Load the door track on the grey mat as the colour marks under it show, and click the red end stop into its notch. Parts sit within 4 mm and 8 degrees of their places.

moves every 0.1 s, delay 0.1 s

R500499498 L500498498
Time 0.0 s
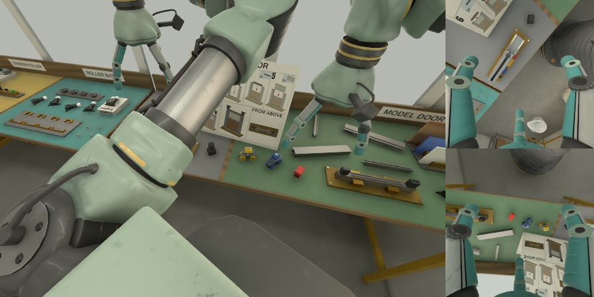C547 R552566322500600500420500560142t500418647i571541647m429541647e596517267 L455556362500600500580500439142t500582647i571459647m429459647e514515329

B500503504
B501512514
L499499499 B503524529
B504537544
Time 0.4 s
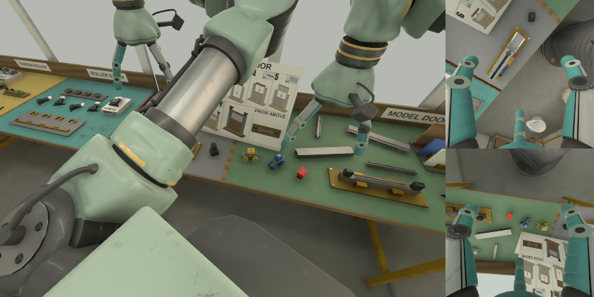C547 R552566322499600500420499560142t500418647i571541647m429541647e594517269 L455555362499600500580501439142t500582647i571459647m429459647e512516330

B504548556
B504557566
B505562573
B504565578
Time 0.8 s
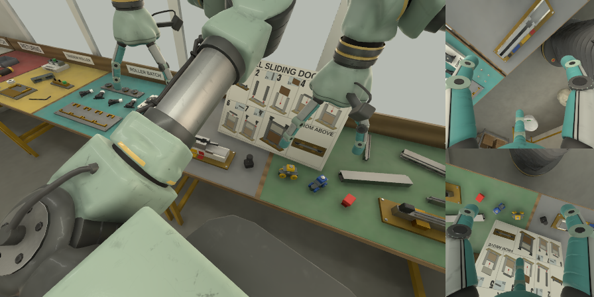C547 R552567322500600499420500560142t500418647i571541647m429541647e598517262 L454556362500600499580500439142t500582647i571459647m429459647e517516326

B504565578
B504563575
B504557569
B504550560
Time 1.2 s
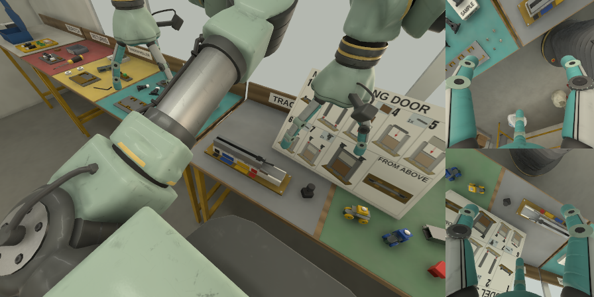C548 R552566321500600499420500560142t500418647i571541647m429541647e596517266 L455556361500600500580499439142t500582647i571459647m429459647e514515328

B503541548
B503529534
B502516520
hold
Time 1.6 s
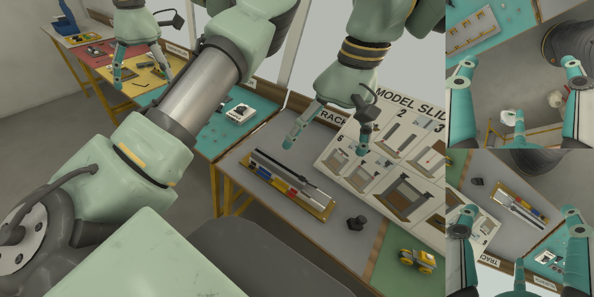C548 R553566321500600499420501560142t500418647i571541647m429541647e599517264 L456556361501600499580499439142t500582647i571459647m429459647e517515326

hold
R502499498
hold
hold
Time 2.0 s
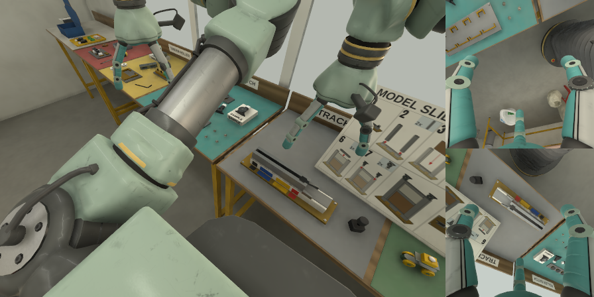C547 R552566322499600500420500560142t500418647i571541647m429541647e595517267 L455555362500600500580500439142t500582647i571459647m429459647e513515329

hold
hold
hold
hold
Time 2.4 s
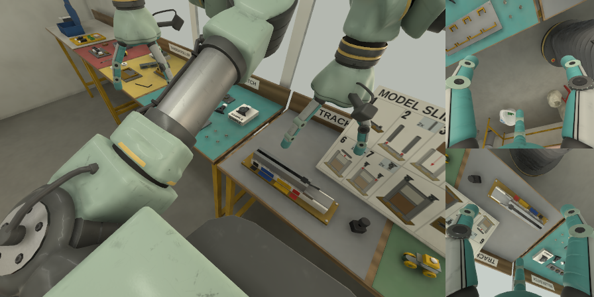C547 R553566321500600500420500560142t500418647i571541647m429541647e596517267 L455556362500600500580500439142t500582647i571459647m429459647e514515328

R505503495500498500500t500508500i493496500m507496500
R510509491500496500500t500512500i490494500m510494500 L499499499
R521519484500492500500t500511500i490494500m510494500
R532527477500488500500t500509499i491495499m509495499
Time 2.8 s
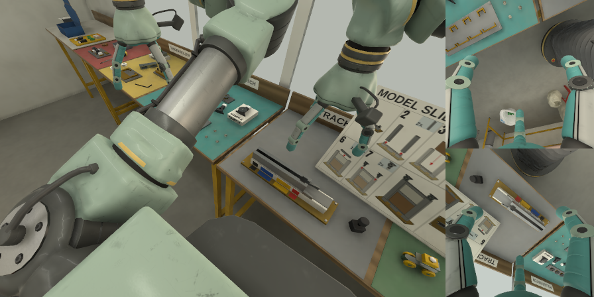C547 R556569319500600500418500557125t500429647i561535647m439535647e600519265 L455556362500600500580500439142t500582647i571459647m429459647e514515329

R542536471500484500500t500506500i491495500m509495500
R549542466500482500500t500505500i491495500m509495500
R551545463500481500500t500505500i490494500m510494500
R552546463500481500500t500507500i490494500m510494500
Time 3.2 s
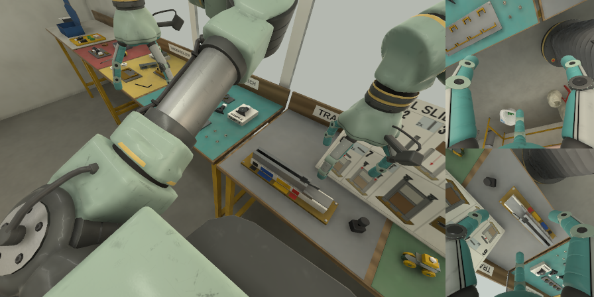C547 R569581311500600500409500542107t500435647i552530647m448530647e611525258 L455556362500600500580500439142t500582647i571459647m429459647e513515329

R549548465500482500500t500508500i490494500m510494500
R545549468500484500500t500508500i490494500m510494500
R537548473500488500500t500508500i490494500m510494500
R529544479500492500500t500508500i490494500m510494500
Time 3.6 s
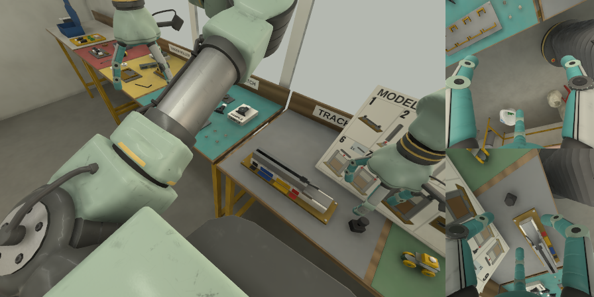C547 R586599299500600500402500521083t500445647i541523647m459523647e625536243 L455556362500600500580500439142t500582647i571459647m429459647e513515329

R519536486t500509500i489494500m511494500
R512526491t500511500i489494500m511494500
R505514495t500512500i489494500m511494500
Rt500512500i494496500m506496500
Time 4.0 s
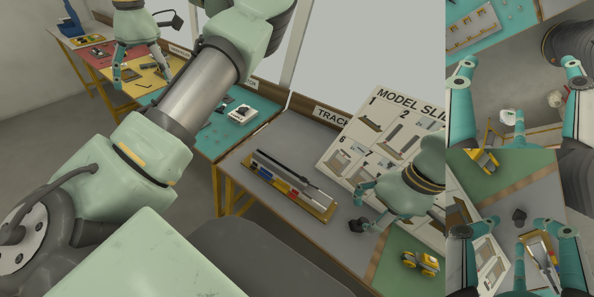C547 R593611294499600500401499516056t500456647i528516647m472516647e630544235 L455556362500600500580500439142t500582647i571459647m429459647e513515329

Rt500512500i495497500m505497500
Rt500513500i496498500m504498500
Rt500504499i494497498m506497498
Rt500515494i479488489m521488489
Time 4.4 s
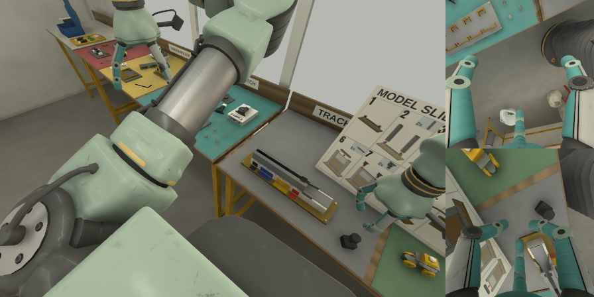C547 R593612294500600500401500517036t500472647i522513647m478513647e630545234 L455556362500600500580500439142t500582647i571459647m429459647e513516329

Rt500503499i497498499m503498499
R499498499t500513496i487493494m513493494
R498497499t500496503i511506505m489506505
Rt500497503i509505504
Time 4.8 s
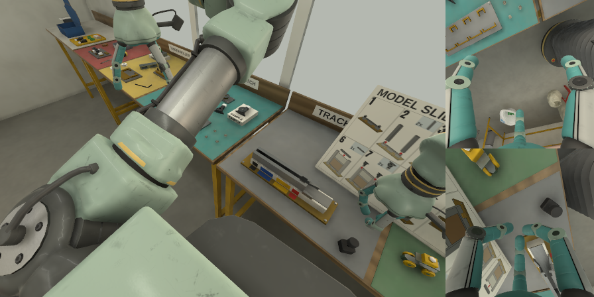C547 R593612294500600500401500517012t500481644i510506642m490506642e630545235 L455556362500600500580500439142t500582647i571459647m429459647e513516329

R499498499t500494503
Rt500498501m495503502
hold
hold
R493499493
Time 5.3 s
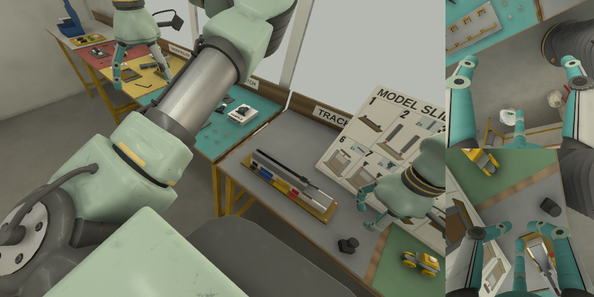C547 R593612294500600500401500517031t500476647i520512647m479512647e630545235 L455556362500600500580500439142t500582647i571459647m429459647e513516329

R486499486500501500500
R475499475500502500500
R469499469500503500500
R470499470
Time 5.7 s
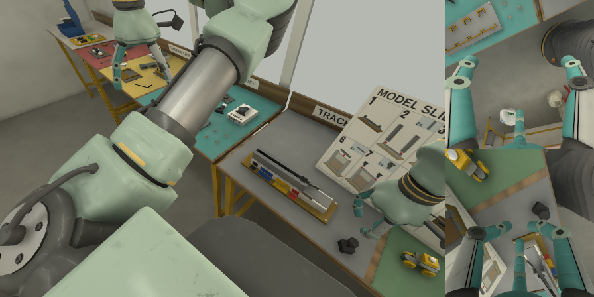C547 R587612289500600500402500518031t500476647i520512647m479512647e630545234 L455556362500600500580500439142t500582647i571459647m429459647e513515329

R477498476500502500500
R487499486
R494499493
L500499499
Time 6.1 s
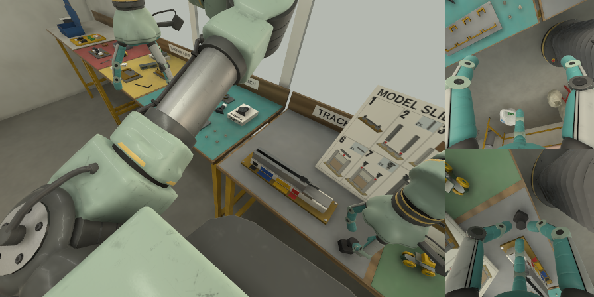C547 R580612281500600500402500520031t500476647i520512647m479512647e631547233 L455556362500600500580500439142t500582647i571459647m429459647e513516329

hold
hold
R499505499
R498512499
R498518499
